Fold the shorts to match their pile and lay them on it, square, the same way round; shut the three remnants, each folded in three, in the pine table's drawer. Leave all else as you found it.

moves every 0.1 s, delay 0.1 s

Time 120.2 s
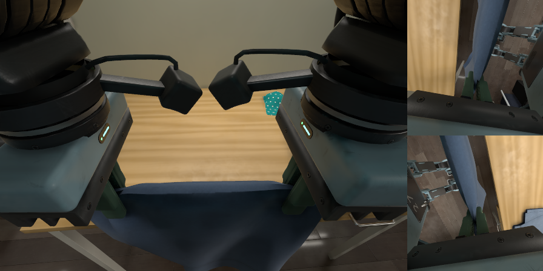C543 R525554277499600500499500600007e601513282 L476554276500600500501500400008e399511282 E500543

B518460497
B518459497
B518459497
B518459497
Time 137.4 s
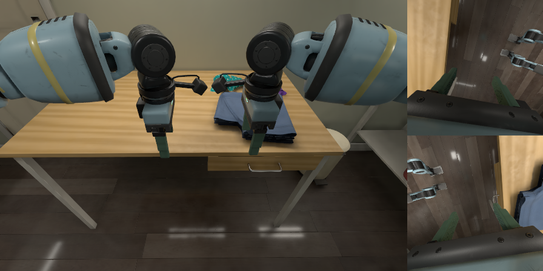C543 R529583332500600500497500600077e594533292 L479583331500600500503500400077e411530294 E500543

E493500
E471500
E444500
E425500
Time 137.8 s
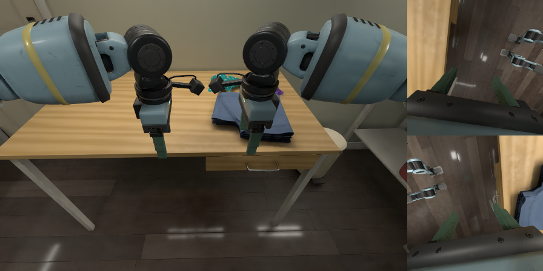C543 R522583334500600500491500600077e590533298 L473583330500600500509500400077e407530288 E497543

E428500
E451500
hold
hold
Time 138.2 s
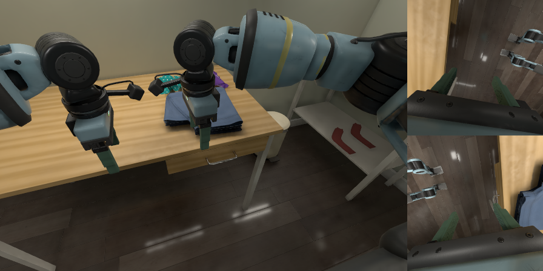C543 R495583336500600500466500594077e570533319 L448583319500600500534500406077e395530262 E482543

hold
hold
hold
hold
R507514504507500502497
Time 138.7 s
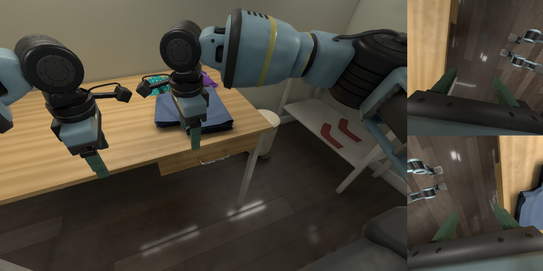C543 R491583336500600500463500593077e567533321 L445583317500600500537500407077e394530259 E480543

R514527508514501505493
R518533509516501507500
R517532509517501507496
R516532509517501506500
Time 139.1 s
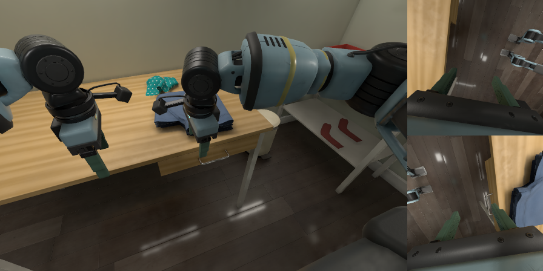C543 R497594339493598519465480591066e576537321 L445583317500600500537500407077e394530259 E480543

R516531509516501506497e526514495
R517531509516501506500e524514494
R517531509517500506496e522518494
R517531508517500506500
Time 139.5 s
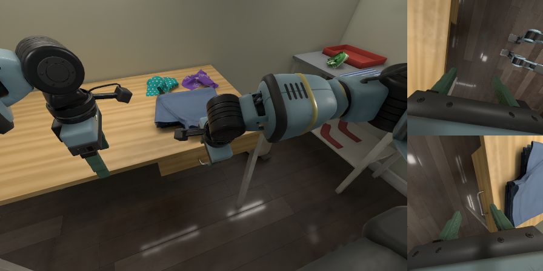C543 R504608343485589542469455584059e587544319 L445584318500600500537500407077e394530259 E480543

R517529509517501506496
R516528509517501506500
R516530509517501506500
R510527512517500506500
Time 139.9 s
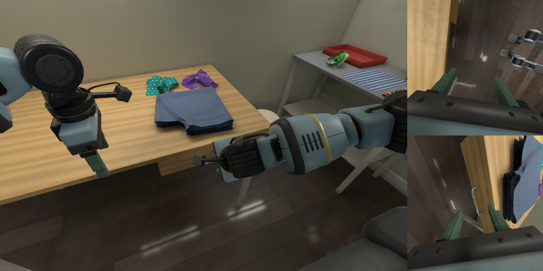C543 R511620346478575562475434570055e596553315 L445583317500600500537500407077e394530259 E480543

R505524515517500506496
R502522517517500506500
R501523517517500506500
R501523517517500506500e494525495
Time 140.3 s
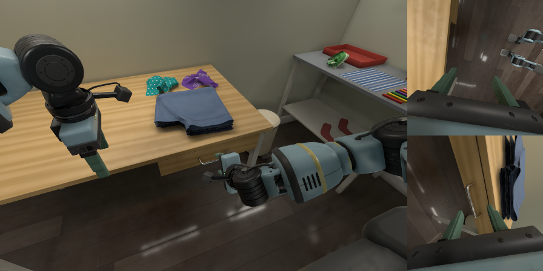C543 R513631352472555579482417552051e598565312 L445583317500600500537500407077e394530259 E480543

R502523516517500506496
R502522516517499506500
R502521514516499505500
R501512508511500503500
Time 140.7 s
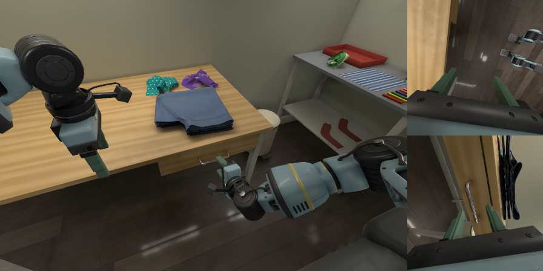C543 R514641359468532589489405530047e595577309 L445583317500600500537500407077e394530259 E480543

hold
hold
R500500500
R499501502500500500497
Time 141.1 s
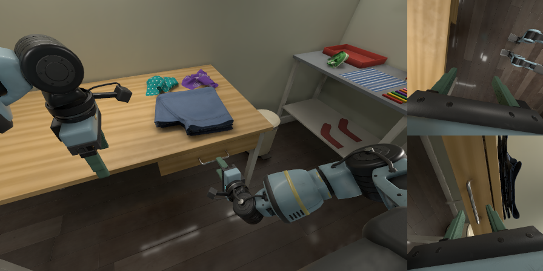C543 R514643361468525591491403524047e593582308 L445583317500600500537500407077e394530259 E480543

R497502507
R495504512499500500496
R495505516
R494505517e489500504
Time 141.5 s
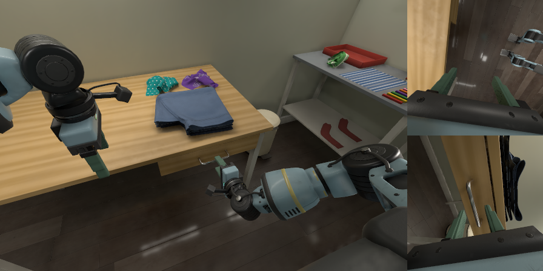C543 R513644364468526591491403525042e592582308 L445583317500600500537500407077e394530259 E480543

R494505516e488500504
R495505515e490501503
R497503509e494501501
R499501503500500500497e498500500
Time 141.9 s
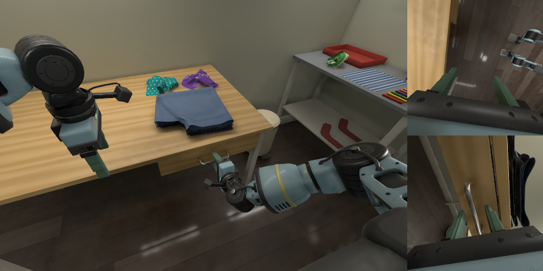C543 R511647371468526591491403525042e587583310 L445583317500600500537500407077e394530259 E480543

hold
R500501500500500500461
R500500500
hold
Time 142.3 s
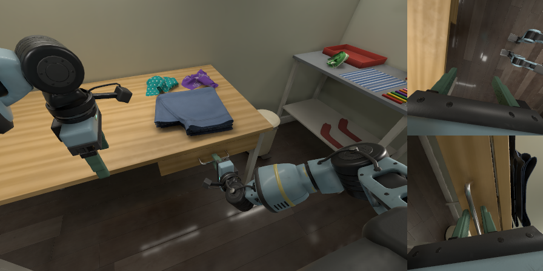C543 R510647371468526591491403524018e586583310 L445583318500600500537500407077e394530259 E480543

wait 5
R500498500
hold
hold
R502498496
R503498491
R505498486
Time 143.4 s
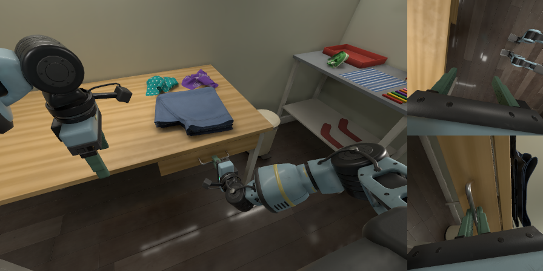C543 R510647371468526591491403525010e586583309 L445583317500600500537500407077e394530259 E480543

R506499481
R508499476
R510499471
R511499468e514500495
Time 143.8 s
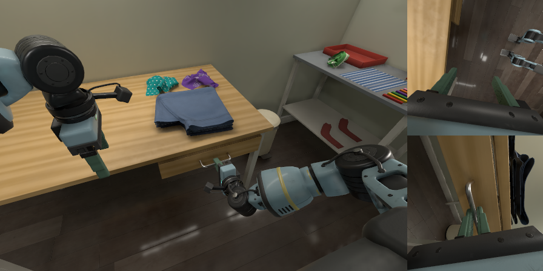C543 R512647366468526591491403524010e589583308 L445583317500600500537500407077e394530259 E480543

R511499467e513500495
R511499467e513502494
R511499467e513503493
R511499467e512503493
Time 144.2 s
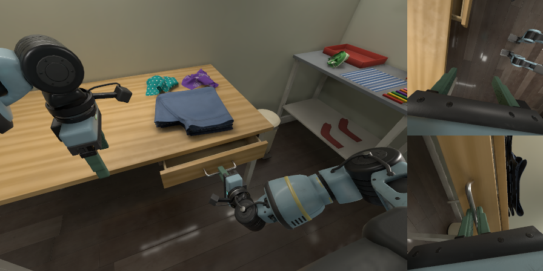C543 R516647355468526591491403524010e594583306 L445583317500600500537500407077e394530259 E480543

R511499467e511503492
R510499467e511504492
R510499467e510504492
R510499466e510505492
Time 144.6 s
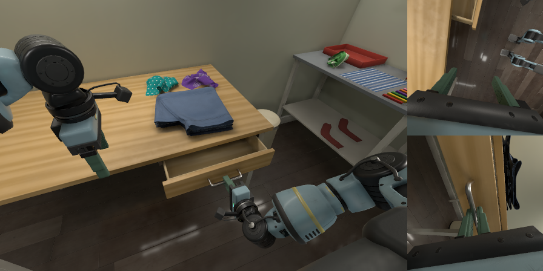C543 R521647344468526591491403524010e599585303 L445583317500600500537500407077e394530259 E480543

R510499466e509505492
R510499466e509505492
R509499468e508505492
R506499476e505504494
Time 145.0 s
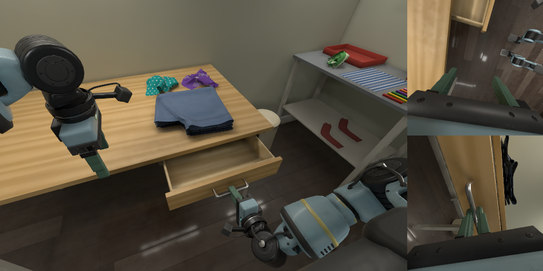C543 R524647334468526591491403524010e601586301 L445583317500600500537500407077e394530259 E480543

hold
hold
hold
R501499489
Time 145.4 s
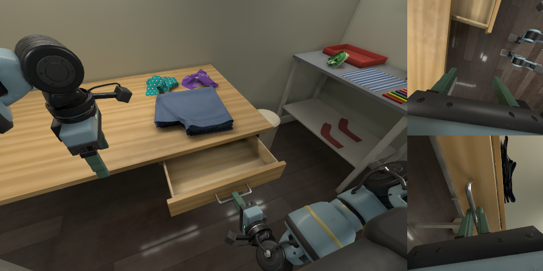C543 R526647330468526591491403524010e602587300 L445583317500600500537500407077e394530259 E480543

R502499486
R502499486
hold
hold
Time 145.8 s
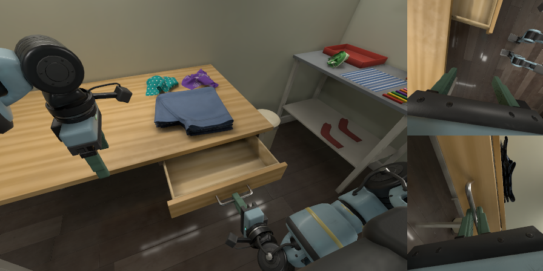C543 R526647329468526591491403524010e603587299 L445583317500600500537500407077e394530259 E480543

hold
R505500482
R509500475
R508500478
hold
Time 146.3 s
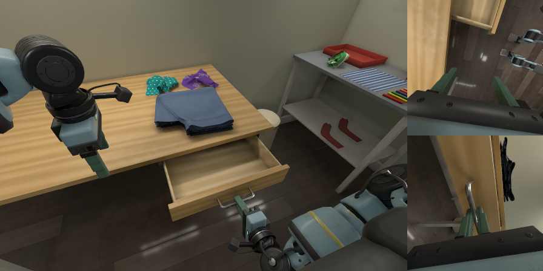C543 R528647325468526591491403524010e604588298 L445583317500600500537500407077e394530259 E480543

hold
hold
R506500483
R509500476e505503495
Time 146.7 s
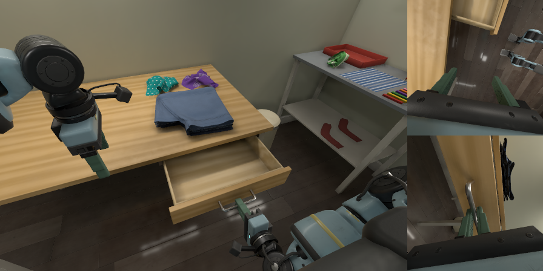C543 R529647323468526591491403524010e605589297 L445583317500600500537500407077e394530259 E480543

R508500478
hold
hold
hold
R506500484
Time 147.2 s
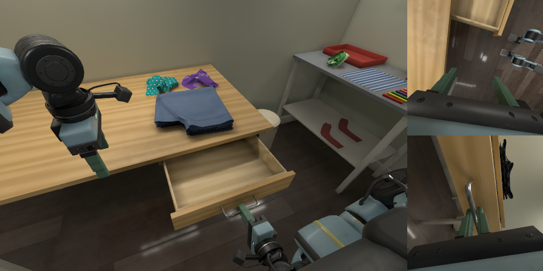C543 R530647319468525591491403524010e605589297 L445583317500600500537500407077e394530259 E480543

R509500476
R508500478
hold
hold
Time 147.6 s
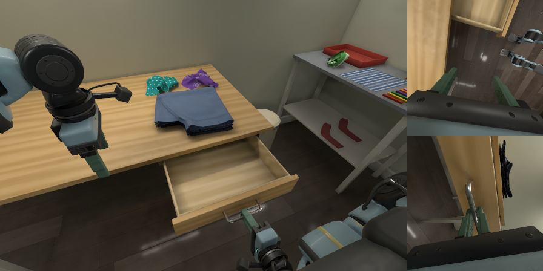C543 R531647315468525591491403524010e606590295 L445583317500600500537500407077e394530259 E480543

R503500492
R504500491
R506500483
R509500476e511506486
R508500478e511506486
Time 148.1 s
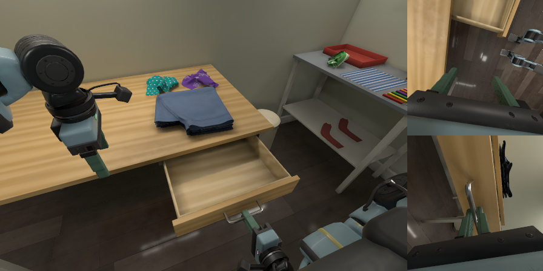C543 R532647314468525591491403524010e607590294 L445583317500600500537500407077e394530259 E480543

hold
hold
hold
R506500484
